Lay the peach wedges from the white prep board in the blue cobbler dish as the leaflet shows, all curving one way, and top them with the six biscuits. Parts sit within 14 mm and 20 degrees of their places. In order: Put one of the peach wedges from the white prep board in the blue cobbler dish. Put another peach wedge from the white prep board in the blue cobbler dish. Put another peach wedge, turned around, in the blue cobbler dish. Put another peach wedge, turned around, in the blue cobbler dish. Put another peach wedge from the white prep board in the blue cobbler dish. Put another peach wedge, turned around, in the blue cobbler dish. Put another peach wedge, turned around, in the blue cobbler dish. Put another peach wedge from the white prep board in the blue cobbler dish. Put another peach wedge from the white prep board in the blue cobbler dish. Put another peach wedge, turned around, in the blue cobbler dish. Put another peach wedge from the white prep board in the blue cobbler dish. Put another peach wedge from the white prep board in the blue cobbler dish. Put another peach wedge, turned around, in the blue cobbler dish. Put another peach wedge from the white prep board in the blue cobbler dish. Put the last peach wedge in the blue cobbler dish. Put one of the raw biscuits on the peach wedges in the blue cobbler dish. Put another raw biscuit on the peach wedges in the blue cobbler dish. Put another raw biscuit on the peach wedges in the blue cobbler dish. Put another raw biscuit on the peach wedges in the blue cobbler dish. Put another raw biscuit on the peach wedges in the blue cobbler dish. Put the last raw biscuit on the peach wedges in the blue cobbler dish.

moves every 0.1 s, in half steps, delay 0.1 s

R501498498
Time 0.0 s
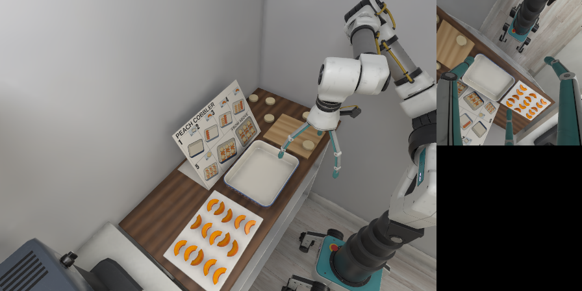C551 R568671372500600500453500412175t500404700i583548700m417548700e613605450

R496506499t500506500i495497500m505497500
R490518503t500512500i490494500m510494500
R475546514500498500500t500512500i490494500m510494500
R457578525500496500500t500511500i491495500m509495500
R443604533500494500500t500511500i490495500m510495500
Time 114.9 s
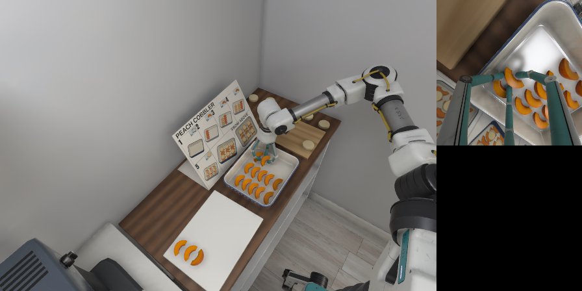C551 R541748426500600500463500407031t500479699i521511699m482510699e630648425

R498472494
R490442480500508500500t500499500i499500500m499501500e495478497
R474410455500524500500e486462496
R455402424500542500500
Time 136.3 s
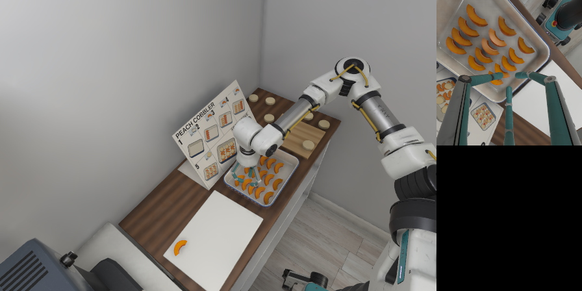C551 R517730384501600502460502408032t500477699i519511699m480511699e601635419

R364496380499500502500e353498425
R364498380e358502415
R364496380499502502500e366506406
R364498380e372516398
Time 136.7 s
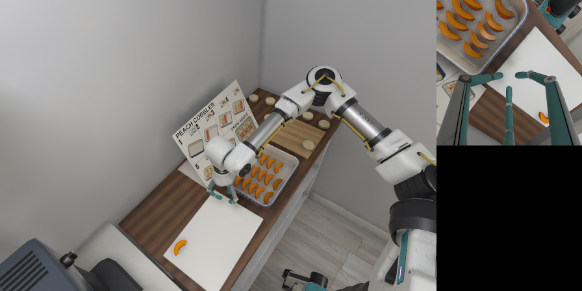C551 R498730368501600501460502408032t500477699i519511699m480511699e576634407

R364498380e377522388
R364498380499500502500e380528377
R364498378e388532366
R372506384e400540361
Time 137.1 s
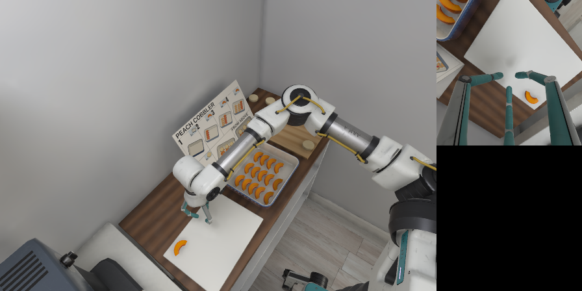C551 R476730349501600501459501409032t500477699i519511699m480511699e555636389

R383520393e412550359
R409532417499502504500
R440538445
R469532472
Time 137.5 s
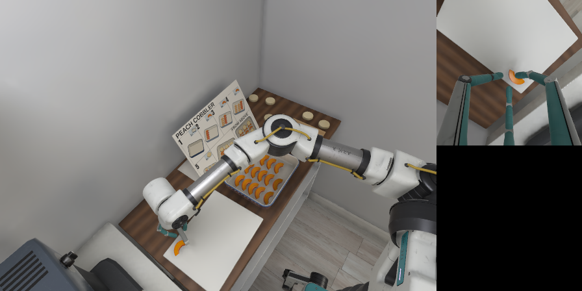C551 R455733331501600500459500409033t500477699i519511699m480511699e540643367

R488520487501500502500
hold
hold
R501500498
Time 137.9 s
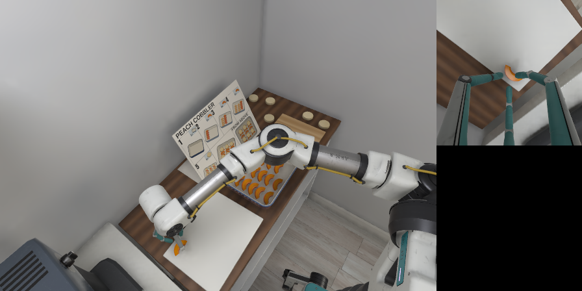C551 R453737329500600500459500409033t500477699i519511699m480511699e537647362

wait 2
R501518498t500497500i503502500m498502500
R503538497
R503550497i502501500
R501548498
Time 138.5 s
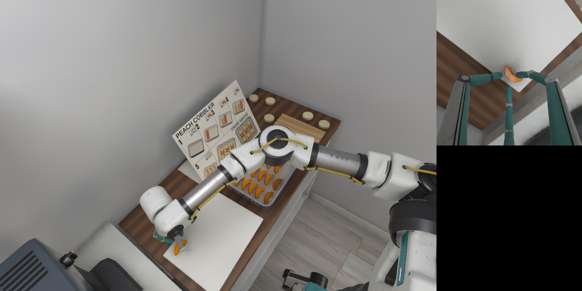C551 R453738329500600500459500409035t500476699i521512699m479512699e537649362

R501536498
R501524498
R501512498
hold
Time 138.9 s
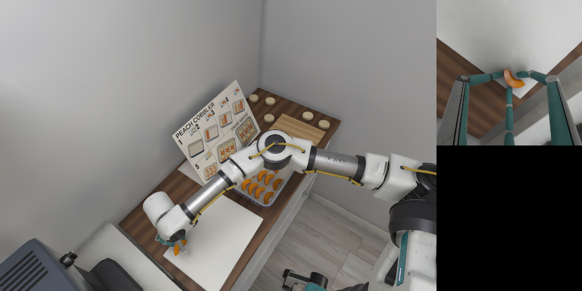C551 R453746329500600500459500409038t500474699i522513699m478513699e537653362

hold
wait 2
Rt500504500i496498500m504498500
hold
Rt500504500
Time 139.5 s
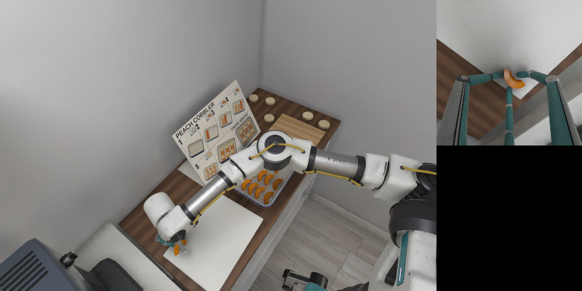C551 R453746329500600500459500409037t500475699i522512699m478513699e537653362

Rt500504500i496498500m503498500
Rt500504500m504498500
Rt500499500i501500500m499500500
Rt500503499i496498499m504497499
Rt500504498i495497498m505497498
R504490499e499492498
R504472499t500503499e502482501
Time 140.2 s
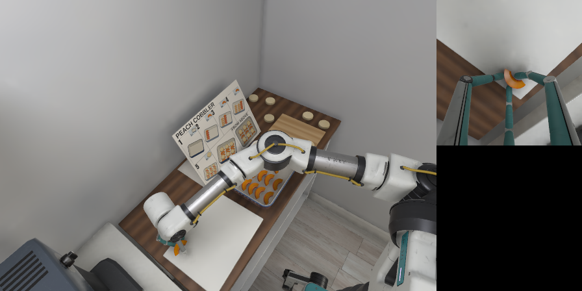C551 R453747329500600500459500409027t500481699i518510699m482509699e537653362

R520442513m505499499e512462528
R548410534499500498500e533436563
R582406559497500497500t500502500e557426602
R612422582496500493500e577436625
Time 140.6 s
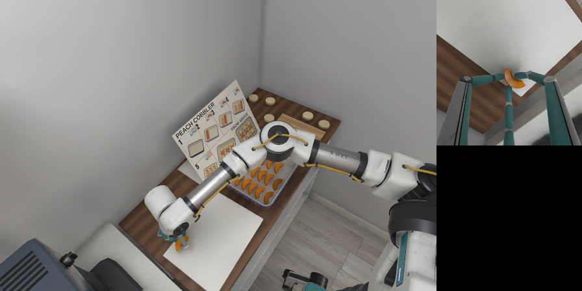C551 R457738332500600500459500409026t500481698i518510699m483509699e539648366

R631450597495500491500m504500499
R641474604495502489500e601468631
R644490607495502489500e610482626
R646496607492502488500e613486615
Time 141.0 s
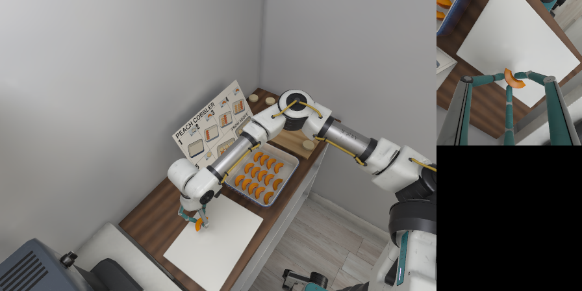C551 R477730347504600497458499409026t500482699i518510699m484510699e553638387

R644498607492502488500e619496607
R644498607494502487500i495498499e627498598
R646500607494500487500e630502589
R646498605494500487500e631504578
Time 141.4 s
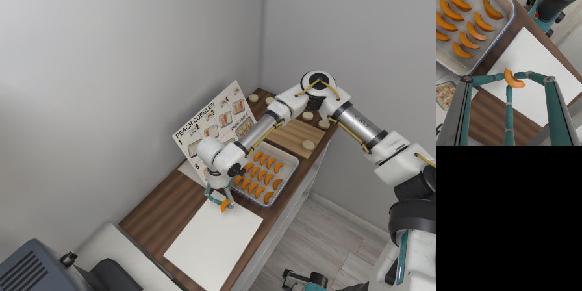C551 R497730362508599494457498410026t500482699i518510699m484510699e572636405

R644498606494500487500e636512570
R644498607494502487500t500501500e639514561
R644500607494502487500e641520552
R646500605494502487500m504500500e640520542
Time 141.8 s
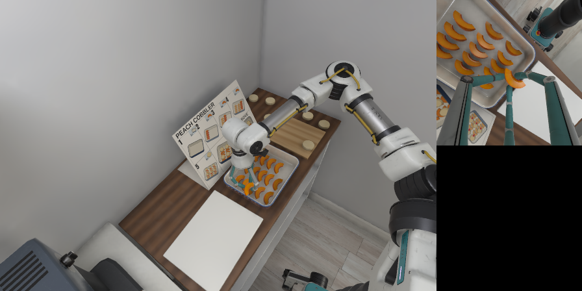C551 R523730382515598490457497410026t500482699i518510699m484510698e594637417

R646500605494502487500i494497498e641524533
R644498606495502489500e643526525
R638508601495500489500m504500499e636530516
R625524590497500490500
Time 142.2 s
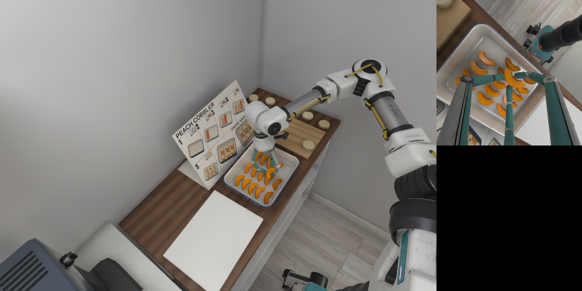C551 R546730399520597486455497411026t500482699i518510699m484510699e617640424

R598538569498500492500
R563544544
R534536523501500496500
R515524508
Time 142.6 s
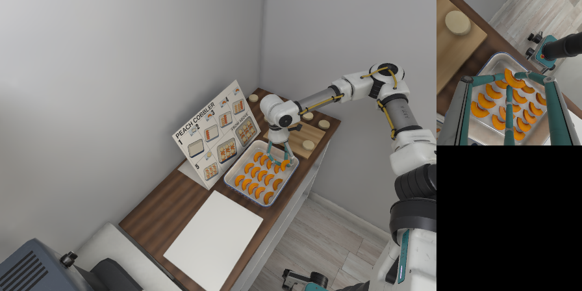C551 R561736410524596484455496411026t500482699i518510699m484510699e633646425

hold
hold
hold
hold
R501514496502502499500
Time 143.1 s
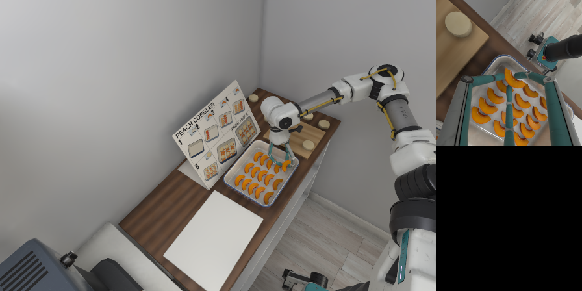C551 R562738411525596485455497411026t500482699i518510699m484510699e634647425

R501530496503504497500
R501540496
R501538496503504497500
R501528496
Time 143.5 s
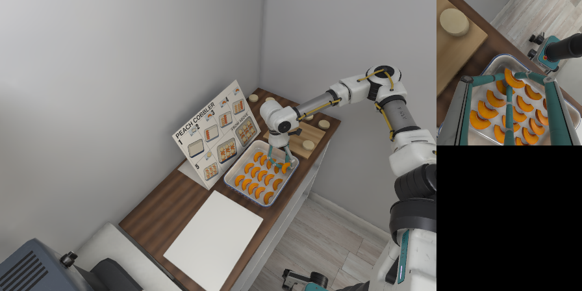C551 R562742411526596485454499411026t500482699i518510699m484510699e632648425

R501520496i494498499
hold
hold
Ri494498498
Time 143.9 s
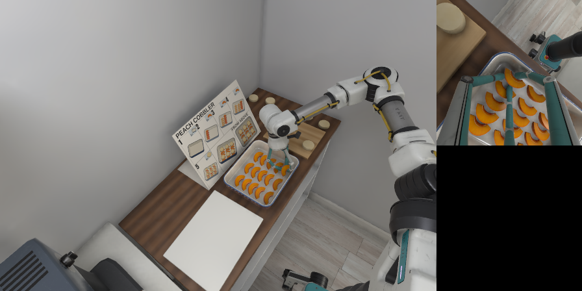C551 R562746411526595486453500412026t500482699i518510700m484510699e631649425

Rm502500500
hold
R501498498
Rm503500499
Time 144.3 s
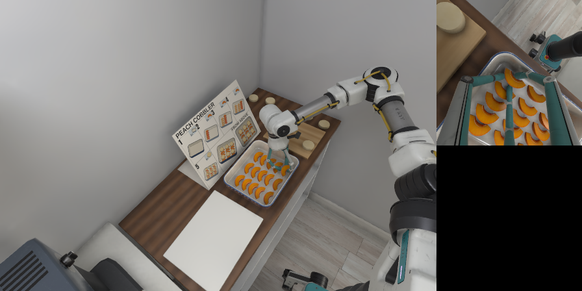C551 R562746411526595486453500412026t500482699i518510699m484510699e631649425

Rt501500500
Ri496498499m503500499
Ri499499500m501500500
Ri501500500m499500500
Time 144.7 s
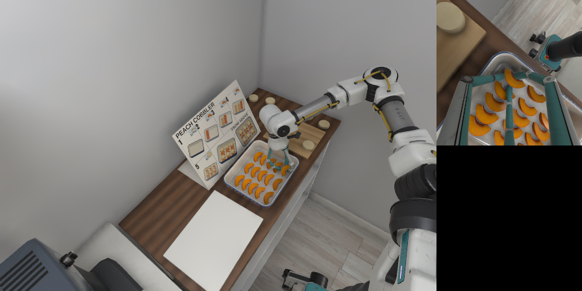C551 R562747411526595486453500412026t500481699i518510699m484510699e631649425

Rt500499500i501501500m499501500
Rt500498500i501501500m498501500
hold
R501496498
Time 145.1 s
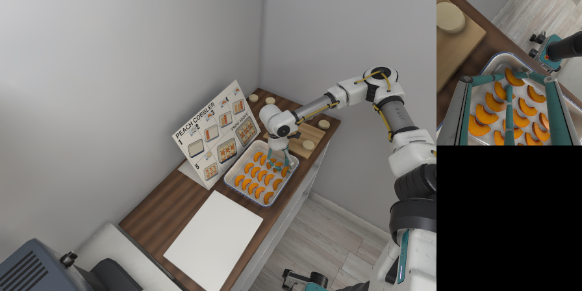C551 R562747411526595486453500412029t500480699i519511699m483511699e631649425

R501484498
R501466498501500502500
R503432495505500509500t500499500m499501500e536484496
R505406494509500516500t500498500
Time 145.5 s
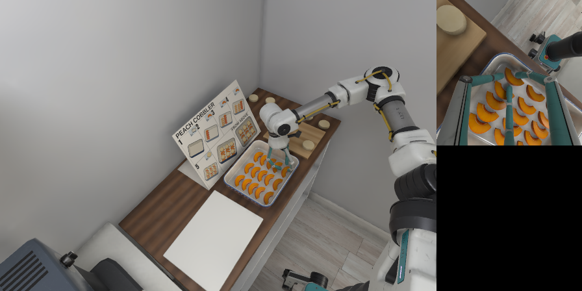C551 R562744411526596486453500412030t500480699i520511699m482511699e632649425

R505404494510500520500
R505424494510500520500
R503454497m499500501
hold
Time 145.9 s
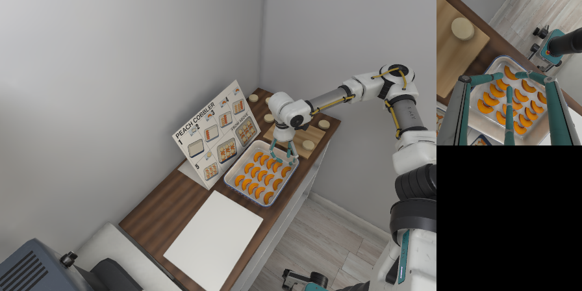C551 R562731411515598491453500412032t500478699i520511699m481512699e641647424

hold
hold
hold
R515498508t500496501i503502500m498501500
R532498524t500491501i508505500m493504500
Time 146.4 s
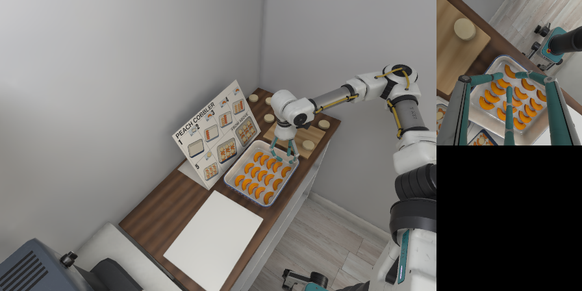C551 R562729411514599492453500412033t500478699i520511699m480512700e643647424

R565498556503500503500t500486500i512507500m488507499
R593498583505500509500t500487500i512507500m488507500
R616500601508500512500
R625502607509500516500t500496500m496502500
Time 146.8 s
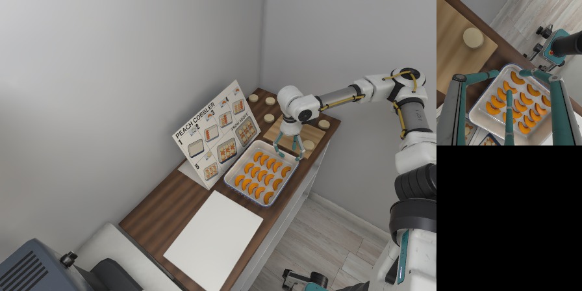C551 R570729418512599493453499412059t500464700i531518700m469518699e653651422

R622512602511500516500
R608524589511500516500e613566437
R579532564510500512500e581550451
R549534538
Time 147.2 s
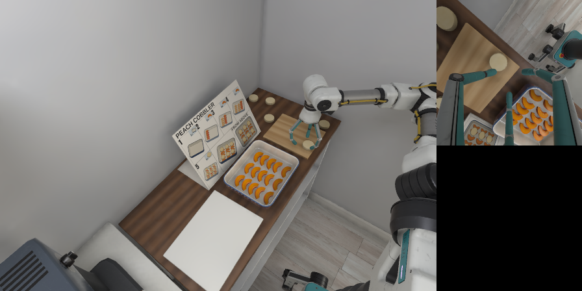C551 R588731435503600497453499412067t500460700i534520700m465520699e674661414

R522526517
hold
hold
hold
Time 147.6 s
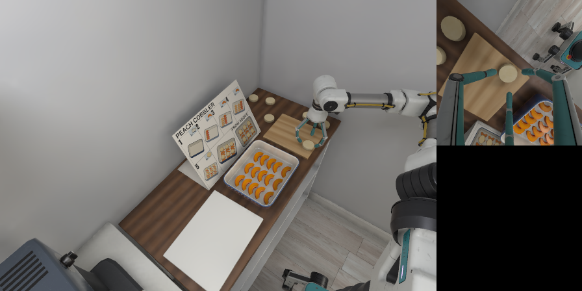C551 R593736441500600499453499412067t500460700i534520700m465520699e680665410

hold
R504516499
R506534500
R507544502
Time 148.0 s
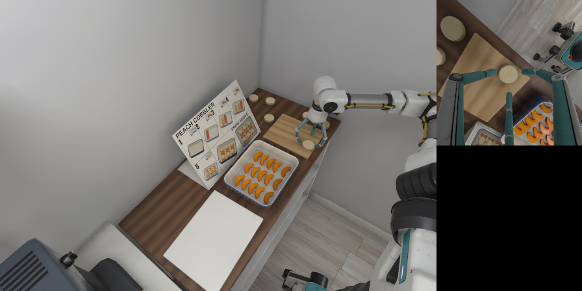C551 R594737441500600500453500412067t500460700i534520700m465520699e680665410

R506542500
R504532501502500501500
R502522499
R501512498
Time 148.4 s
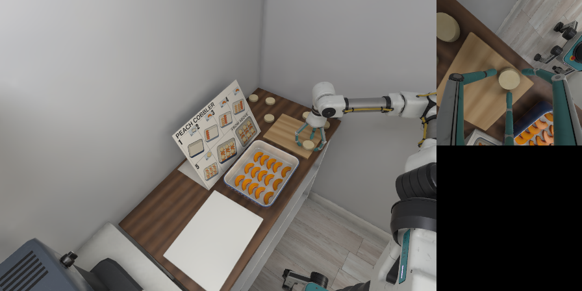C551 R594744442500600500453500412067t500460700i534520700m465520699e680665409

hold
hold
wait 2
Rt500505500i496498500m504497500
hold
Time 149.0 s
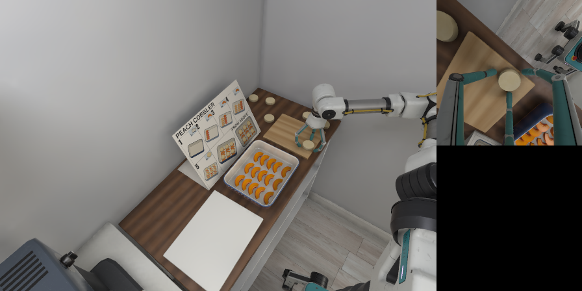C551 R594745442500600500453500412067t500460700i534520700m465520699e681665409

Rt500505500i496497500m504498500
Rt500505500i496497500m504498500
Rt500505500i496497500m505498500
Rt500505500i495498500
